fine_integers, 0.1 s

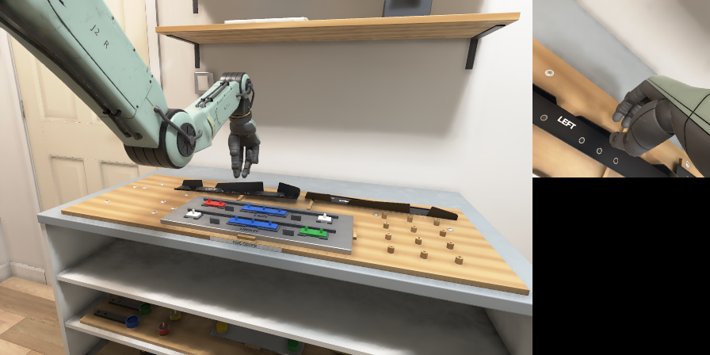R 605 434 74, -17 -16 -97, 76 61 -23, 18, tips 19 38 149, 31 75 150, 8 75 150, -14 48 80. Base. Camera 157 -350 312, 55 79 -27, 82 -57 3
60479,43447,7397,-13052,-27458,3354,1801,1946,3772,14863,3061,7477,15016,779,7490,14984,-1352,4800,7958,0,0,0

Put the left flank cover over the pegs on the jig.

60304,43422,6880,-13121,-27552,3410,1817,1928,3773,14865,3060,7483,14948,778,7510,14993,-1354,4800,7969,0,0,0
